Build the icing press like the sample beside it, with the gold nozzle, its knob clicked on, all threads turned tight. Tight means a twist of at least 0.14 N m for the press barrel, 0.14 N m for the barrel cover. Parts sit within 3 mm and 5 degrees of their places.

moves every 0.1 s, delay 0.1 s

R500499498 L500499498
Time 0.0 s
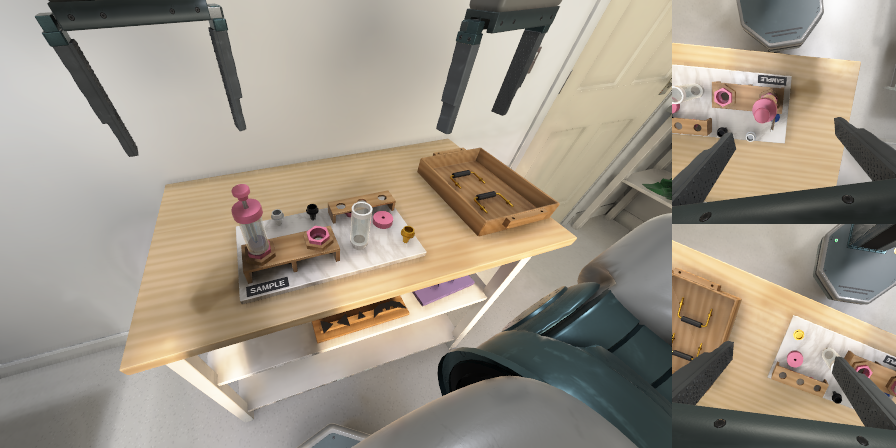C544 R555545356501600500415501448128e623493308 L447540332500600500414500448128e391488270

R498503498
R497509498
R494522498
R490537498
R487550499500501500500
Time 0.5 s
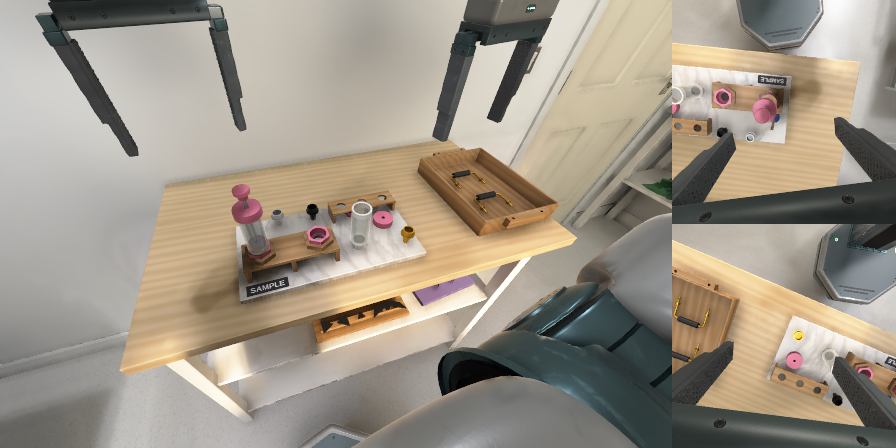C544 R554549356501600500415501448128e623494309 L447540332500600500414500448128e391488270

R485560499500502500460
R483564498500502500460
R483566498501502501460
R483566498501501501460e492514523 L499499498
R483566498501501501460
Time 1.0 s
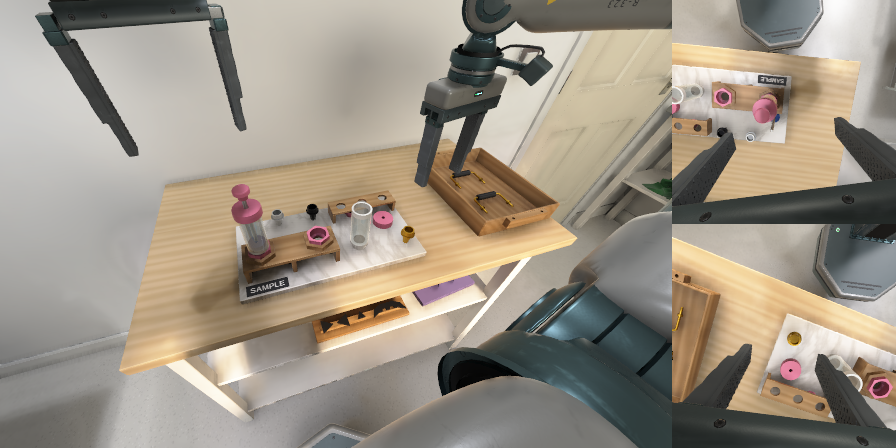C544 R547579356501600500413501450053e622502319 L447540332500600500414500448128e391488270

R484564498500501501500
R485560498
R489549498500501501500
R493535498
R496520499
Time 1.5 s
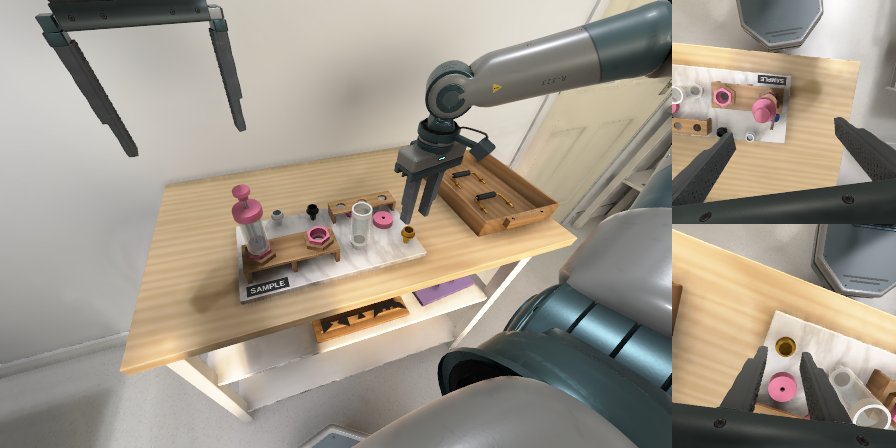C544 R541603356500600499413500451043e617506329 L447541332500600500414500448128e392488269

R498509499
hold
hold
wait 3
R500498498
R500497497
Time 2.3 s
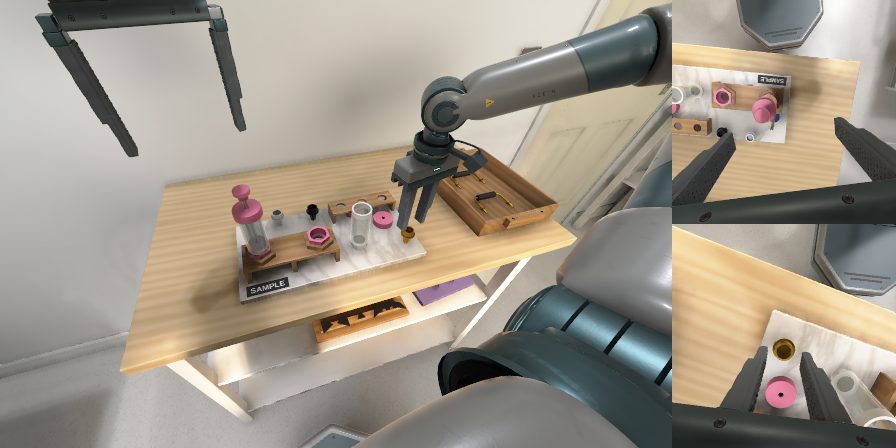C544 R541605356500600500413500451043e616507330 L447540332500600500414500448128e391488270

hold
hold
hold
R500500499
R500506499
R500512498
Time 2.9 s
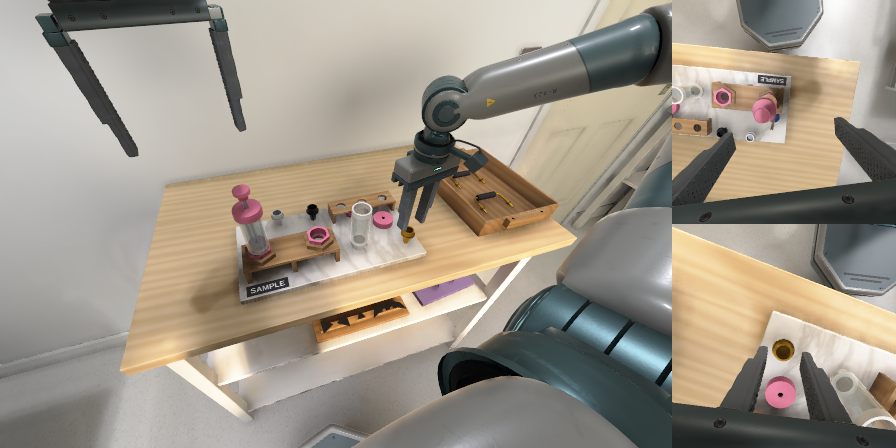C544 R541605356500600500413500451043e616507330 L447540332500600500414500448128e391488270

R500516498
R500515498
R500509499
hold
hold
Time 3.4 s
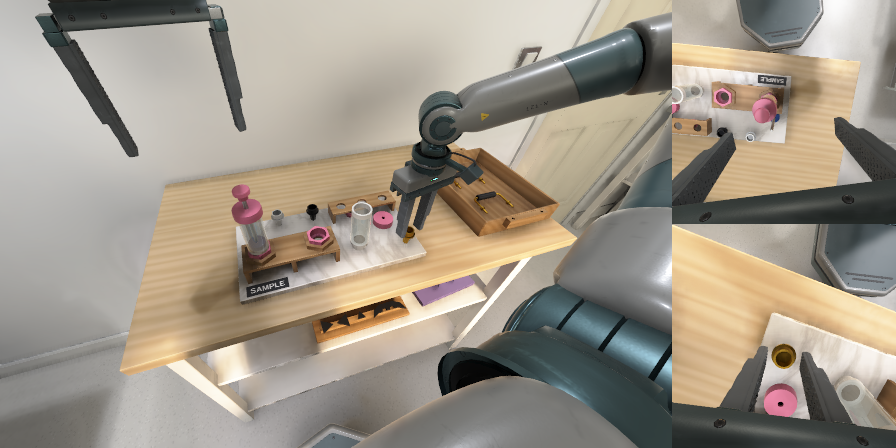C544 R541611356500600500413500451043e615509332 L447541332500600500414500448128e391488270

hold
R499499499501500500481
hold
hold
R500499498500500500497
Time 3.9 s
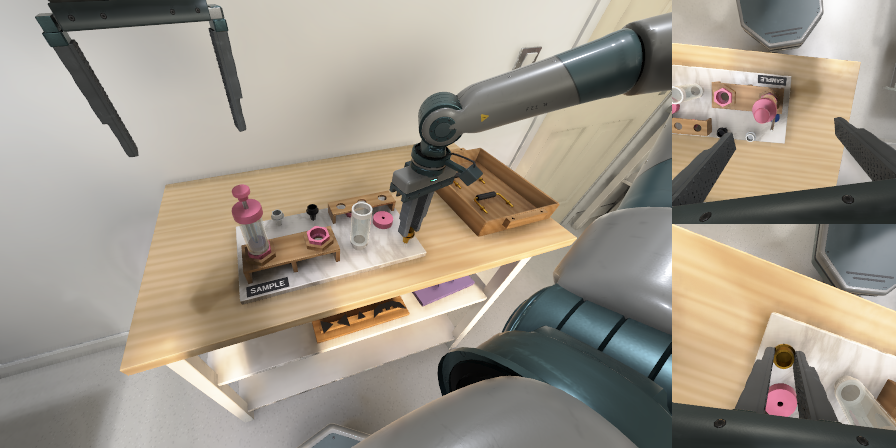C544 R541611356500600500413500451026e615509332 L447540332500600500414500448128e391488270

R500498498500500500496
R498494496
R495489493
R486483483500499500500
R478479473500497500500
R468477462500495500500
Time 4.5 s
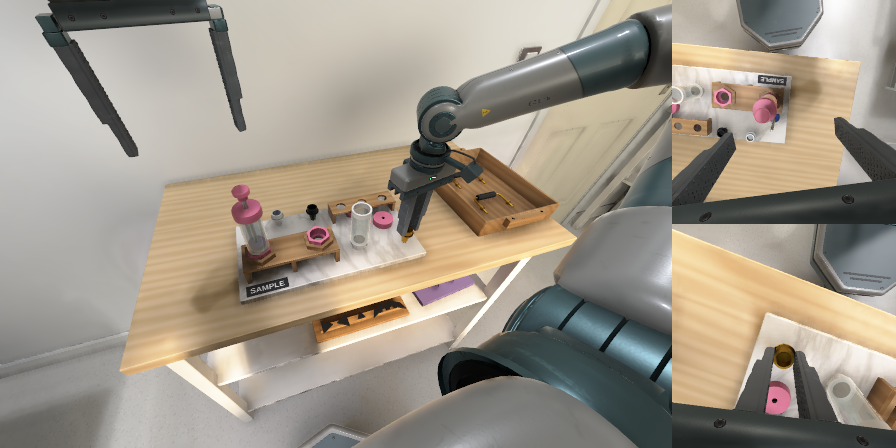C544 R537607351500600501413500450026e613505331 L447540332500600500414500448128e391488269

R462476457500494500500
R458477458499494500500
R456478463499494500500
R454479474499494501500
R452479485499493501500
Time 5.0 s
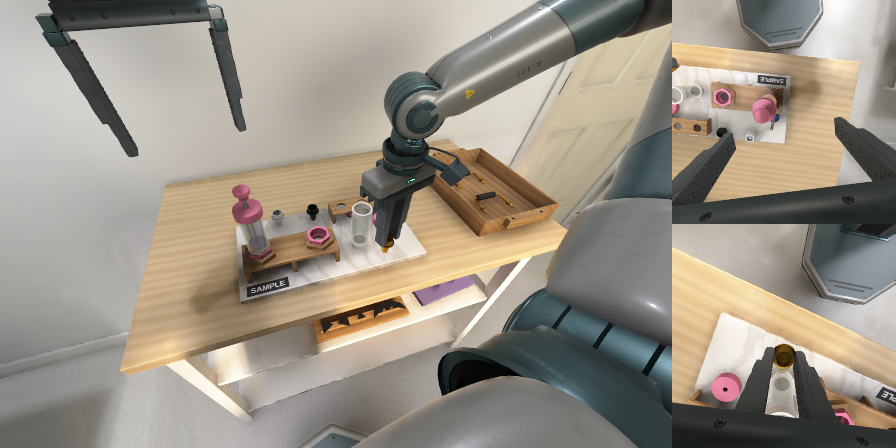C544 R522598337501600501418501443026e599492334 L447540332500600500414500448128e392488270

R449479499499493501500e455489515
R448480510499493501500e459503522
R446481519500494501500e462514527
R447484525500495501500e463519530
R453492524500496501500e464518526
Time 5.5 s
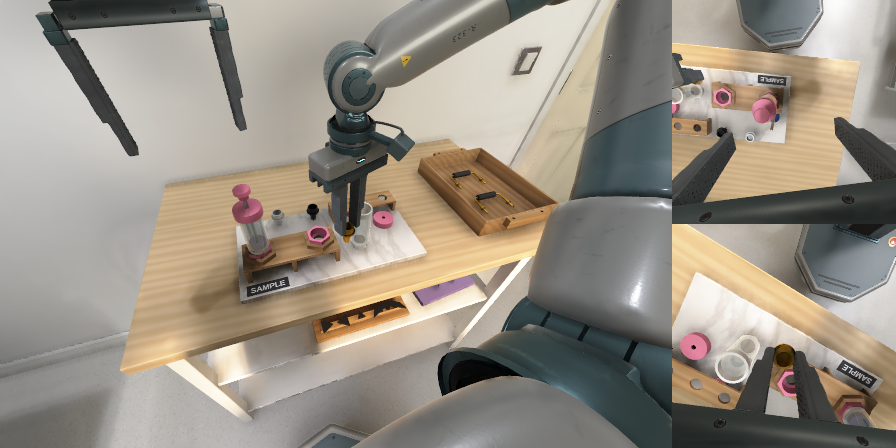C544 R498589340501600500424500435026e576488343 L447540332500600500414500448128e392488270

R462500520500497501500e467513520
R475508512e475509513
R487511506
R495509501501499500500
hold
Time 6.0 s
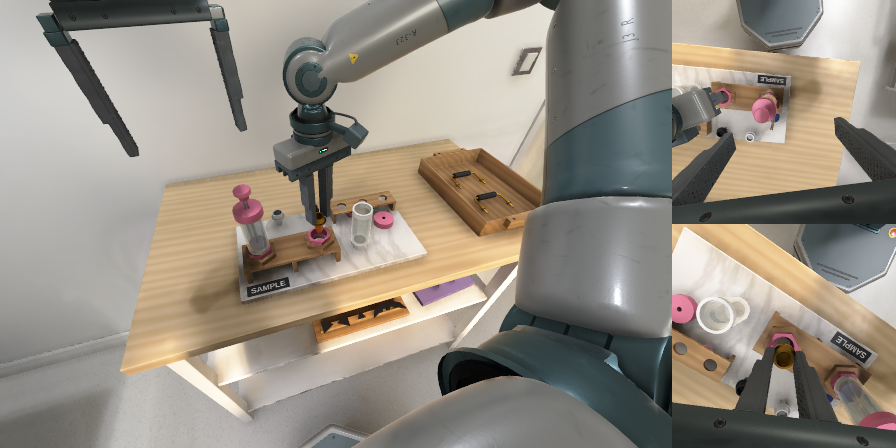C544 R488592346500600500426500433026e567492348 L447540332500600500414500448128e392488270

R499501499
R500500499500500500500
hold
hold
R500509499
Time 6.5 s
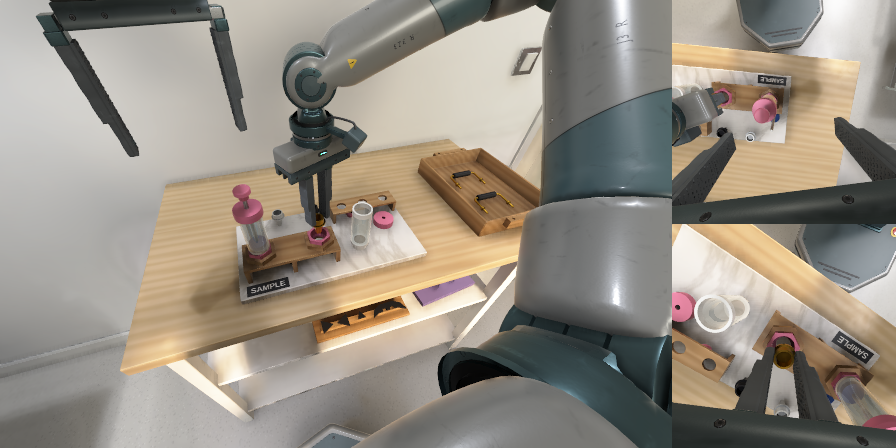C544 R488593346500600500426500433026e567492348 L447540332500600500414500448128e392488270

R499519499
R499526499
R499526499
R500521499
R500515499
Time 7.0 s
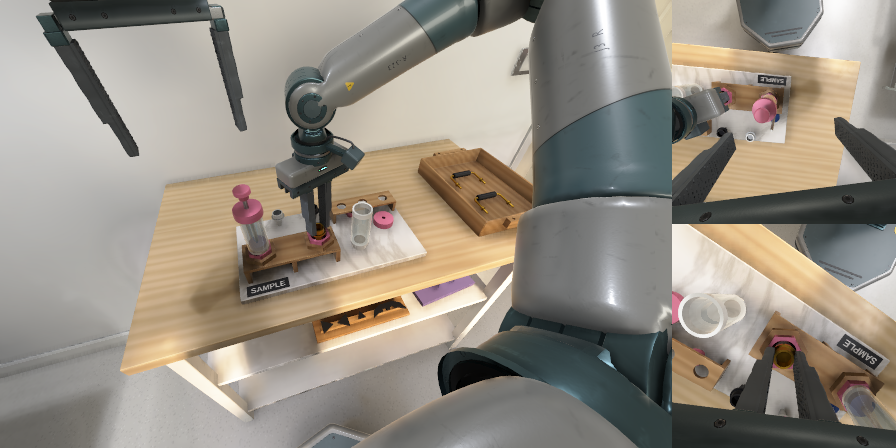C544 R488602346500600499426500433026e563495351 L447540332500600500414500448128e392488269

R500507499
hold
hold
hold
R499499499500500500513 L495497496
R499498499 L490494493
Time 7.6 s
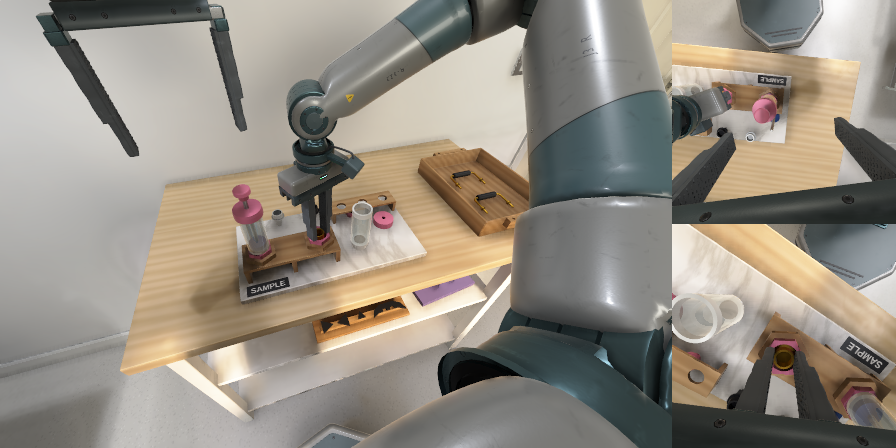C544 R488604347500600500426500433028e563496352 L447540332500600500414500448128e392488269

R500492498 L480487486
R500485498 L471482480
R502473498 L464478476
R505465499500500500504 L464478476
R513464502 L470482481e483497480
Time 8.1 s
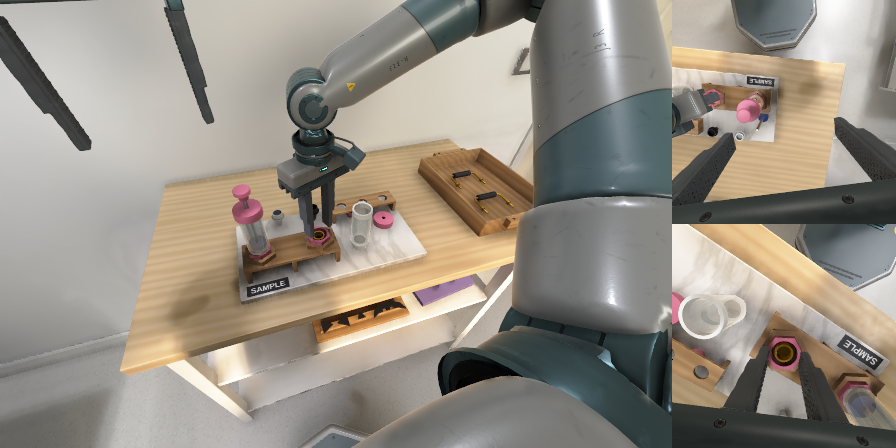C544 R488597347500600500426500433043e566493350 L436533325500600500414500448128e384487261

R525469505500501500516 L480488486
R539474510 L489493492
R549477512
R550482512501501499500e553515487
R543488510e544515489
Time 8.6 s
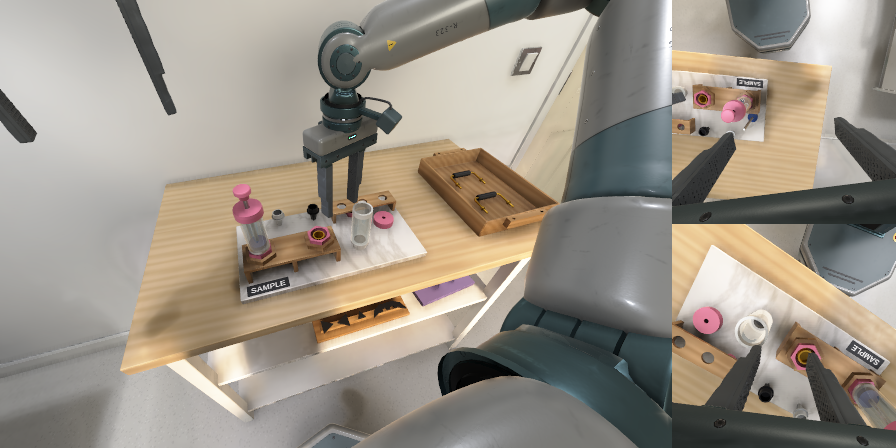C544 R504585351499600500425499433059e586494343 L430530322500600500414500448128e380486257

R529497507
R516504503500500499503
R506506500
hold
R500500499
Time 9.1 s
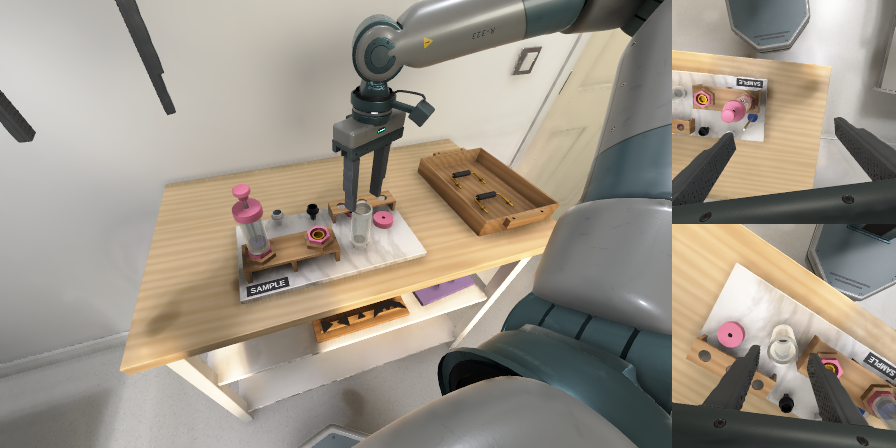C544 R511586353500600500425500434062e594498342 L430530322500600500414500448128e380486257

hold
hold
hold
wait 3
L500499497
L499499496
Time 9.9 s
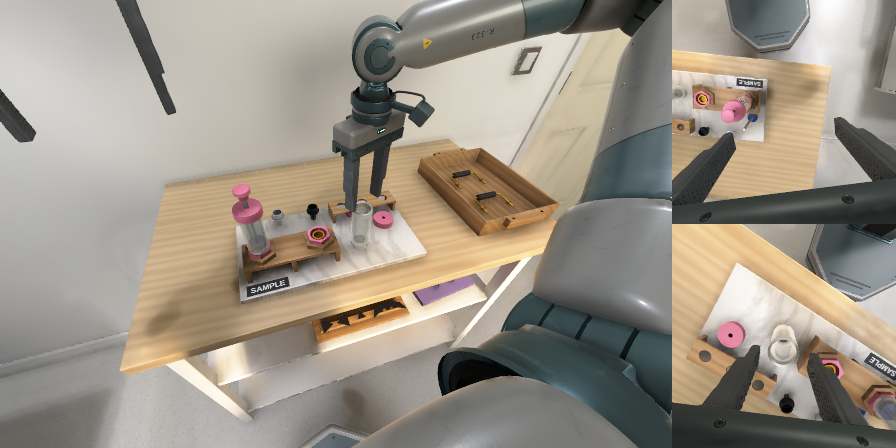C544 R511586353500600500425500434062e594498342 L430530322500600500414500448128e380486257

hold
hold
hold
hold
R500510499
R500521499
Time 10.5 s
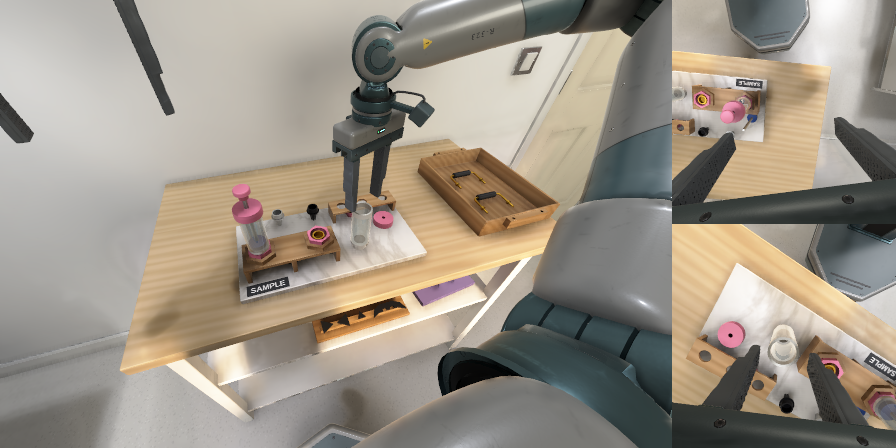C544 R511587353500600500425500434062e593498342 L430530322500600500414500448128e380486257

R500530499
R500531499 L500499499
R500526499
R500520498
R500511498
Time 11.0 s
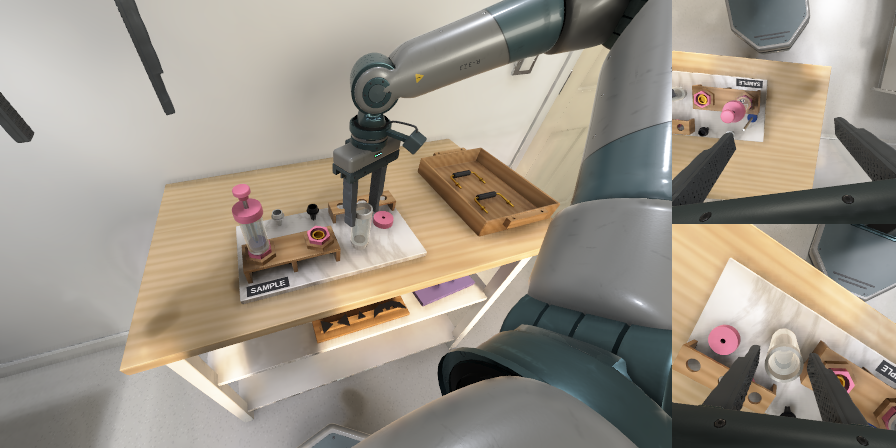C544 R512599353500600500425500434062e591502345 L430530322500600500414500448128e380486257

hold
hold
hold
R500499499500500500480
hold
hold
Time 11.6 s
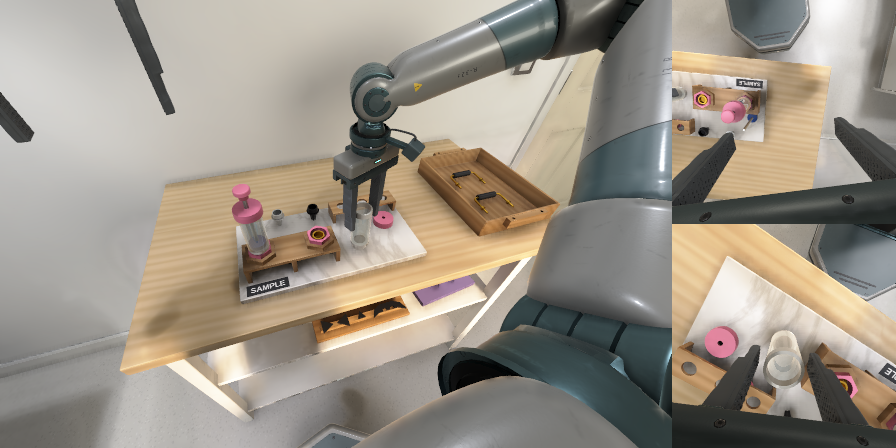C544 R512600353500600500425500434044e591503346 L430530322500600500414500448128e380486257

R500499498500500500496
R500498498
R499493498
R499486498
R497474498
R495465497501498500500
R490461496501496500500
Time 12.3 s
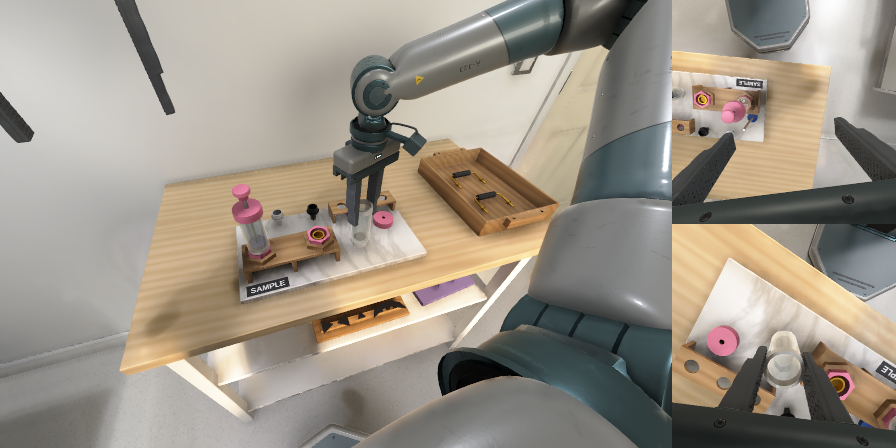C544 R511595353500600500425500434044e592500344 L430530322500600500414500448128e380486257

R486462495500495500500e490485496
R480468493500495500500
R475474492500495500500
R468480490500494500500
R463485489500494500500
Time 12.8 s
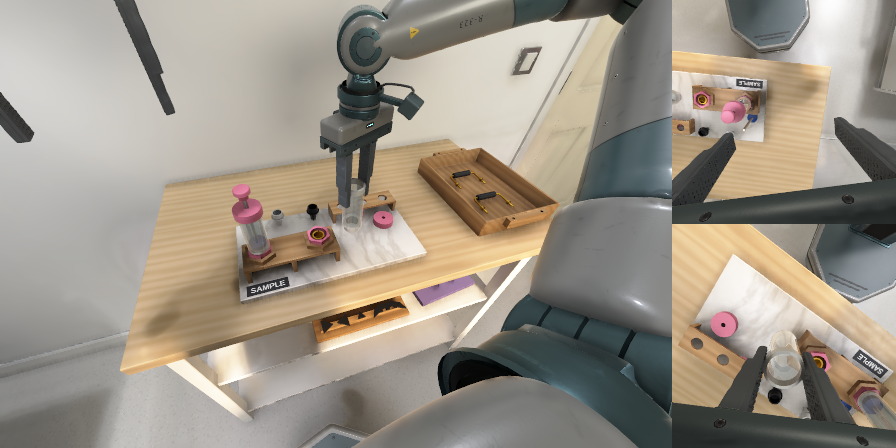C544 R505582352500600500430500429044e587494342 L430530322500600500414500448128e380486257

R460492488500494500500
R461497488500495500500
R470503490500496501500
R481506493
R492506496
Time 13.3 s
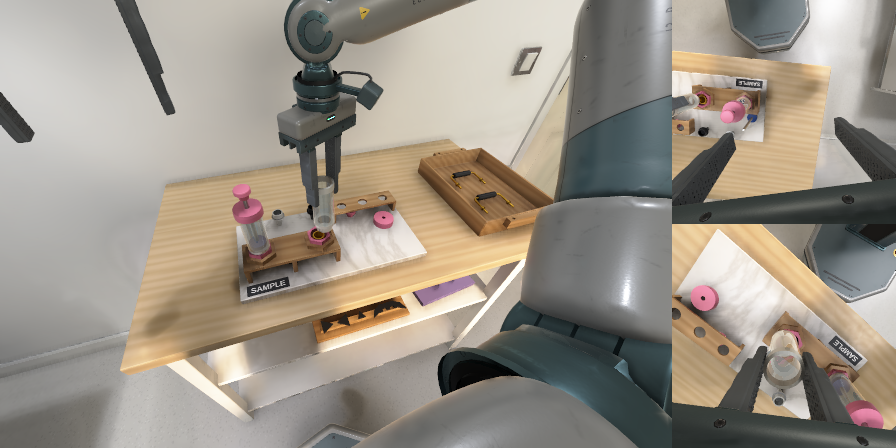C544 R489579347501600500436501423044e570488345 L430530322500600500414500448128e381486257

hold
R500500499500500500500
hold
hold
hold
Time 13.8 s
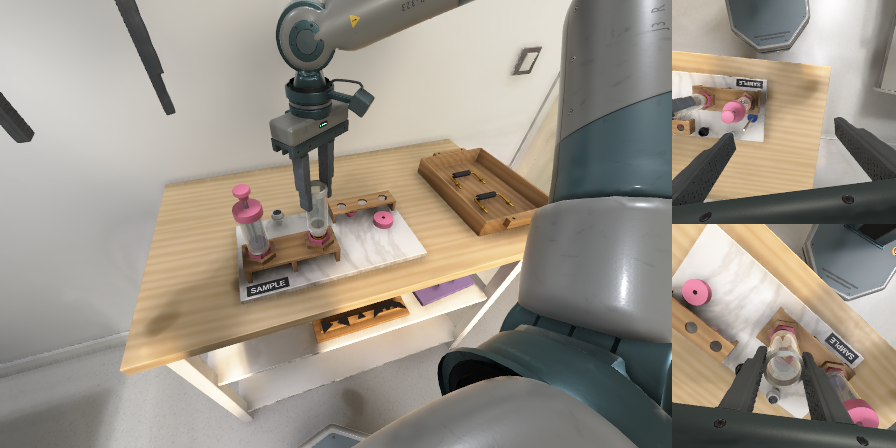C544 R488581347500600500436500423044e569488345 L430530322500600500414500448128e380486257

R500503499
R500507499
R500510499
R499511499500502500500
R499509499500511500500e496507506
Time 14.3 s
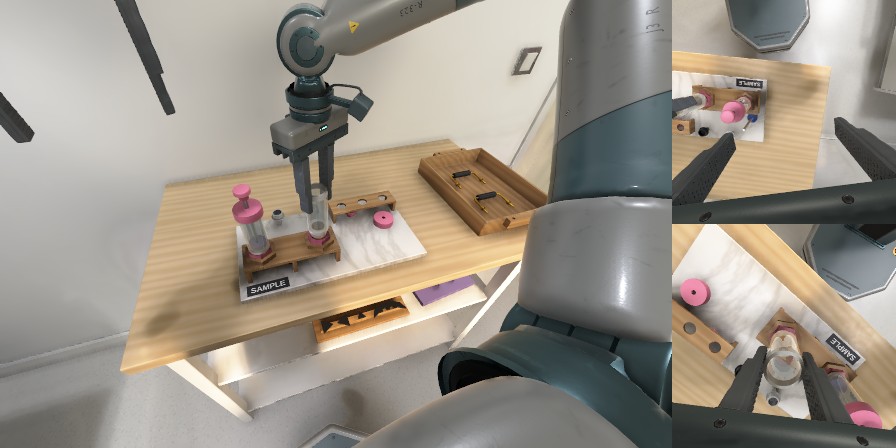C544 R488583347500600500436500423044e568489346 L430530322500600500414500448128e380486257

R500507499500524500500e498510507
R500503498500543500500e498503503
R500501498500557500500
R500501499500567500500
R500501499499570500500
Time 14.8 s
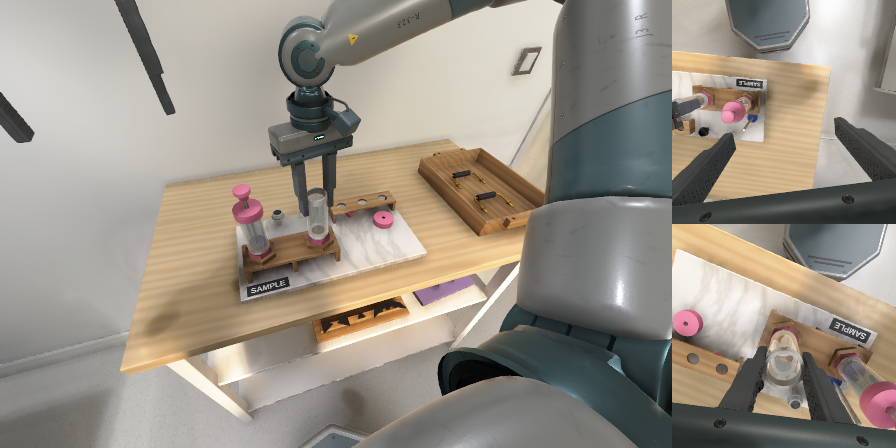C544 R487586347500600500407500465044e567487345 L430530322500600500414500448128e380486257

R500501499499571500500
R500501499500571500500e487479485
R500501498500571500500e489485489
R500501498500571500500e493493495
R500501499500571501500e497499500
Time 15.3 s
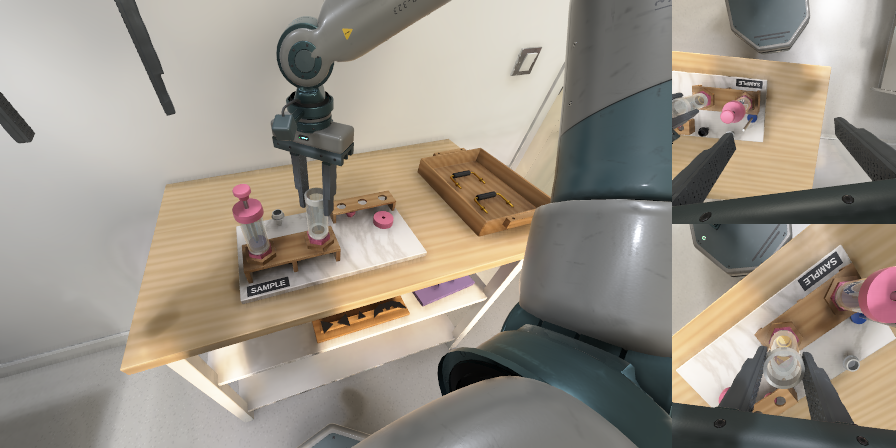C544 R488586347500600500422500562044e563479339 L430530322500600500414500448128e380486257

R500501499500572501500e498501502
R500501499500572501500e499502502
R500501498500571501500e498502502
R500501498500571501500e499503502
R500501498500571501500e499503502
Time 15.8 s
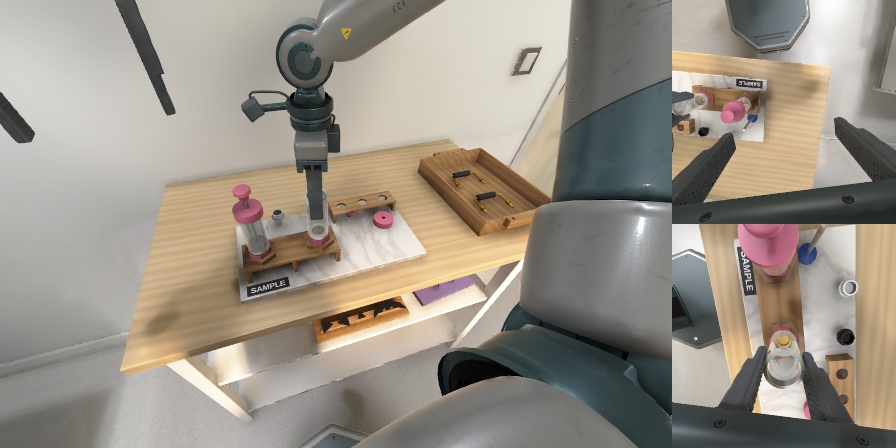C544 R488586347500600501515499599044e563479339 L430530322500600500414500448128e380486257

R500501499500571501500e499503503
R499501499500571501500e499503503
R499501499500571501500e498502503
R499501499500572501500e498502502
R499501499500572501500e499502502
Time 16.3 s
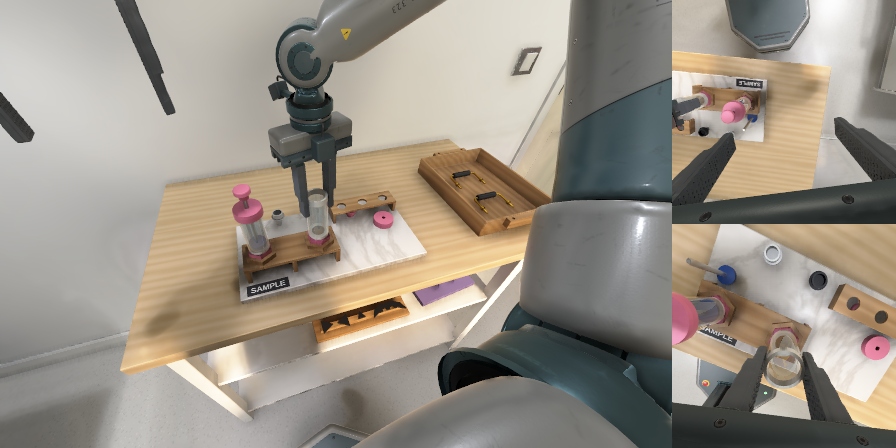C544 R488586347501600500588499547044e563479339 L430530322500600500414500448128e380486257

R499501499500571501500e499503502
R499501499500571501500e499503502
R499501499500567501500e499502502
R499501499500548501500e499502502
R499501499500526501500
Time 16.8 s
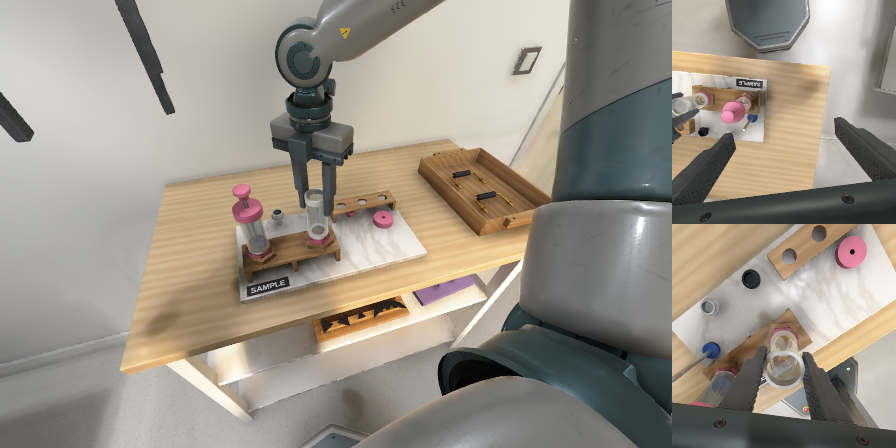C544 R488586347501600500580499441044e563479340 L430530322500600500414500448128e380486257

hold
hold
hold
hold
R499501498501500500513
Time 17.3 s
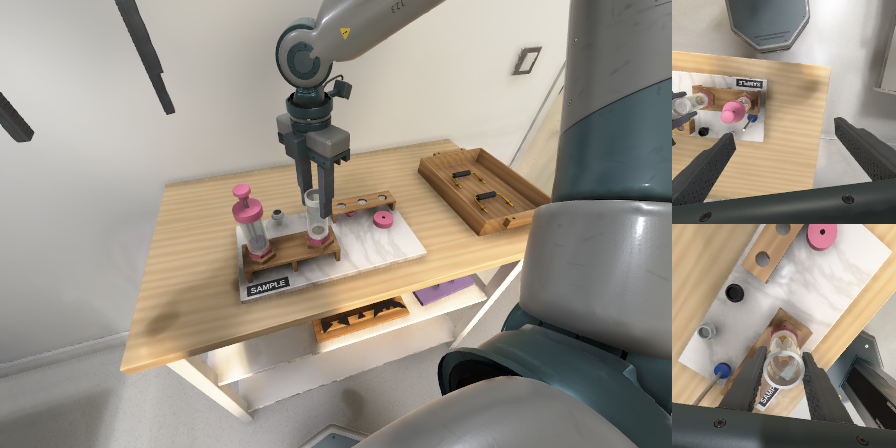C544 R488586347501600500571499430044e563479339 L430530322500600500414500448128e380486257

hold
hold
hold
R501499499500487501500e507513510
R501499499500465500500e511523518
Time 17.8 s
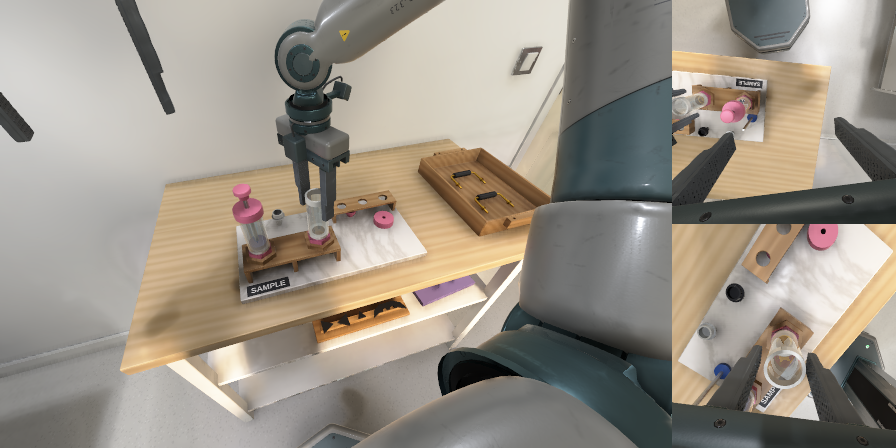C544 R488586347501600500571500430057e563479340 L430530322500600500414500448128e381486257

R501499499500445500500
R500499499500434500500
R500499499500431500500e509526517
R500499499500430500500
R500499498500429500500e507526516
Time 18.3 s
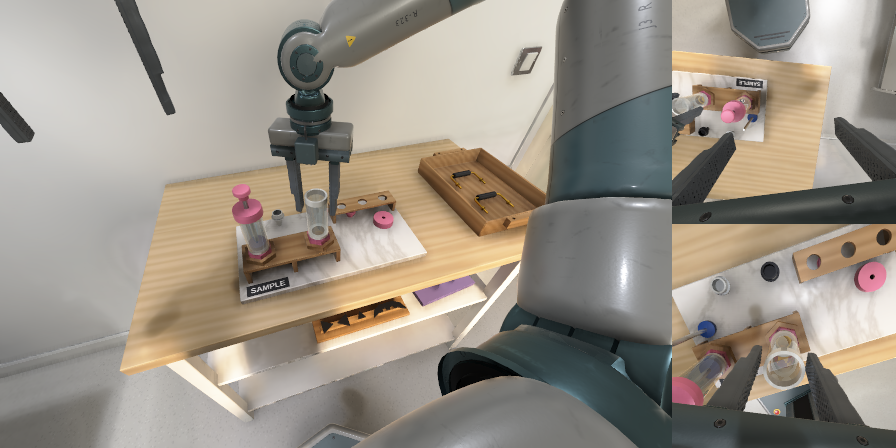C544 R488586347500600500600500505057e568490347 L430530322500600500414500448128e380486257

R500499499500429500500
R500499499500429500500e504523513
R500499499500430500500
R500499498500430500500e503521511
R500498498500429500500
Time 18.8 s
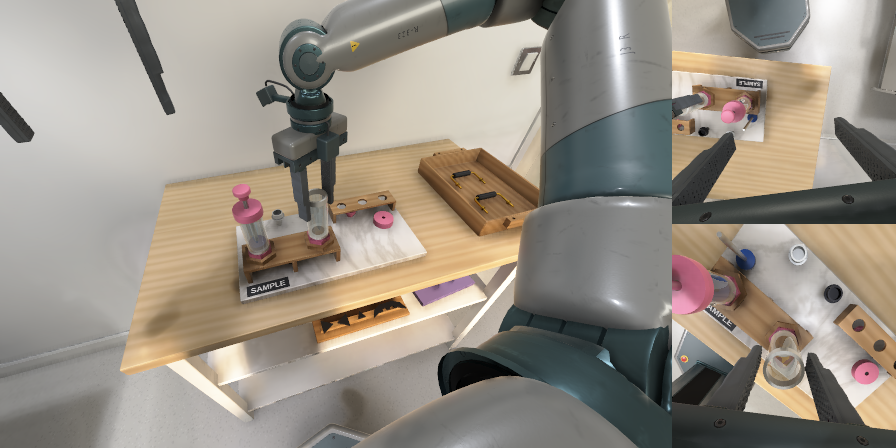C544 R488586347500600500555500584057e570497351 L430530322500600500414500448128e380486257

R500499498500429500500e502520510
R500499499500429500500
R500499499500429500500e501519509
R500499499500429500500
R500499499500429500500e500517508
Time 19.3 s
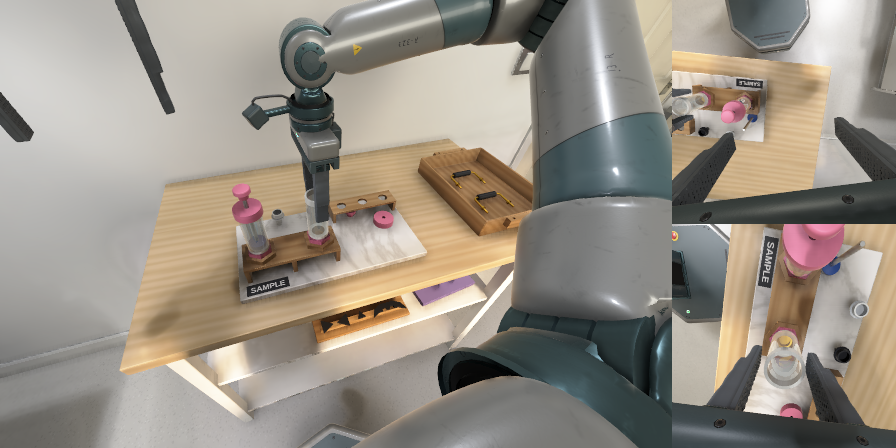C544 R488586347500600500446500584057e572506355 L430530322500600500414500448128e380486257

R500499498500430500500
R500499498500430500500e499517508
R499498498500429500500
R500499499500441500500e498514506
R499499499501464500500
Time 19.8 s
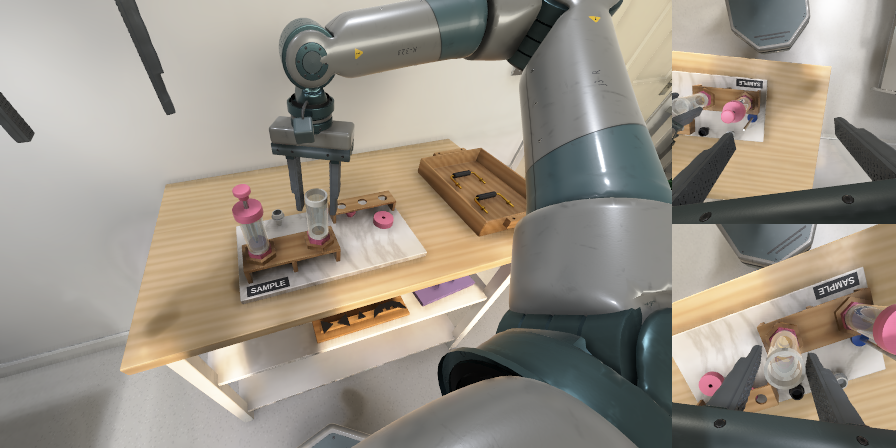C544 R488586347500600500400500497057e572512358 L430530322500600500414500448128e380486257

hold
R500499498500496500500
R500499498500499500484
hold
hold
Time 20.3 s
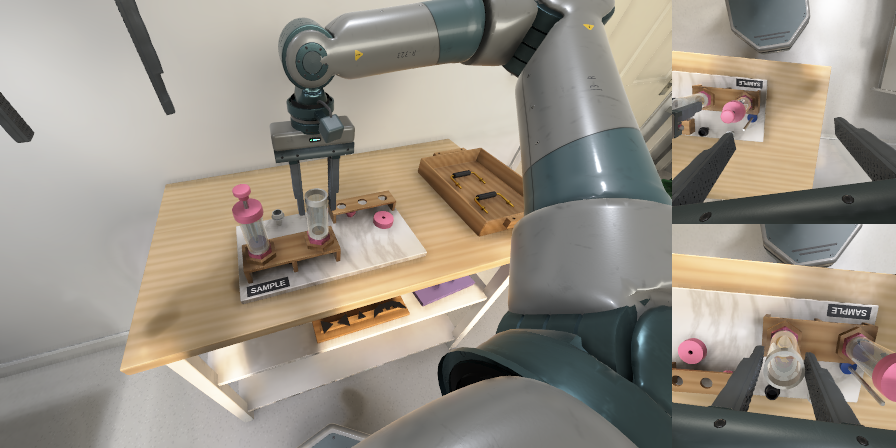C544 R488586347500600500403500475044e572513358 L430530322500600500414500448128e380486257

hold
R500499499500513500496
R500499499500535500500
R500499499500555500500
R500499498500566500500
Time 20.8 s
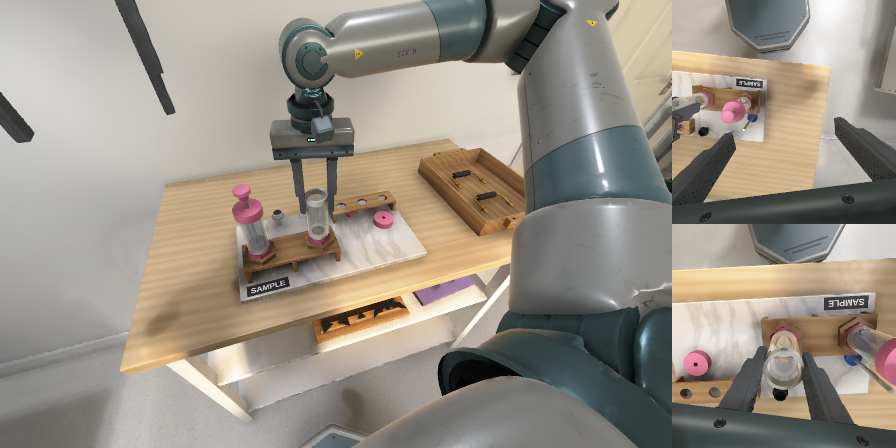C544 R488586347500600500400500507044e572510357 L430530322500600500414500448128e380486257

R500499498500570500500e496483493
R500499498500571500500
R500499499500571500500e496486494
R500499499500571500500
R500499499500571500500e494486494
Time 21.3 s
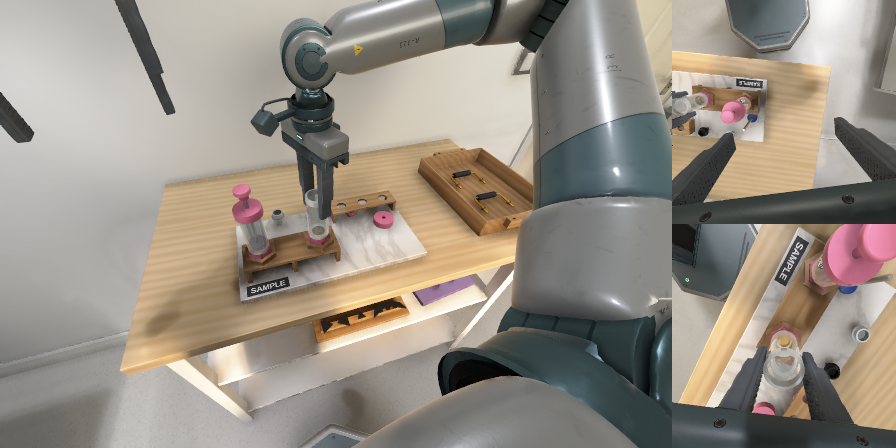C544 R488586347500600500455500589044e572503354 L430530322500600500414500448128e380486257

R500499498500571499500
R500499498500570499500e493484493
R500499498500570500500
R500499498500571500500e493483491
R500499498500571500500
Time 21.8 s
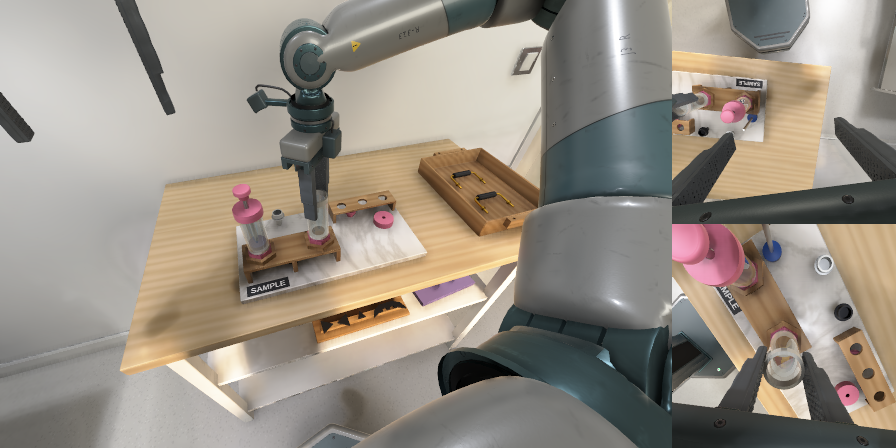C544 R488586347500600500554500584044e570495350 L430530322500600500414500448128e380486257

R500499498500571500500e491481490
R500499498499571500500
R500499498499571500500
R499499498499571500500e488478486
R499499498500571500500
